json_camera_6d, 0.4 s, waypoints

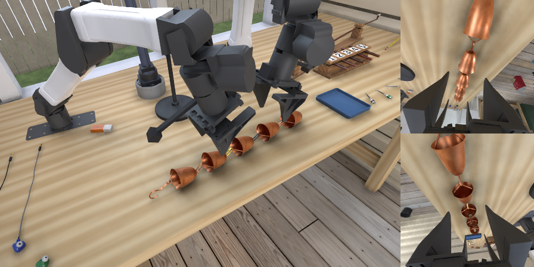R 26 18 570, 35 54 77, -55 -54 63, 75. L 185 -58 638, -26 84 47, 54 53 -65, 75. Camera 470, -6 -75 -66
{"right": {"position": [0.026, 0.018, 0.570], "rotation": [-0.754, 0.648, -0.104, -0.553, -0.542, 0.634], "gripper": 0.075}, "left": {"position": [0.185, -0.058, 0.638], "rotation": [0.798, -0.088, 0.596, 0.544, 0.528, -0.652], "gripper": 0.075}}

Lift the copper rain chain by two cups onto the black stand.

{"right": {"position": [0.032, 0.069, 0.612], "rotation": [-0.746, 0.658, -0.106, -0.560, -0.532, 0.635], "gripper": 0.075}, "left": {"position": [0.188, -0.007, 0.680], "rotation": [0.790, -0.085, 0.607, 0.553, 0.526, -0.647], "gripper": 0.075}}
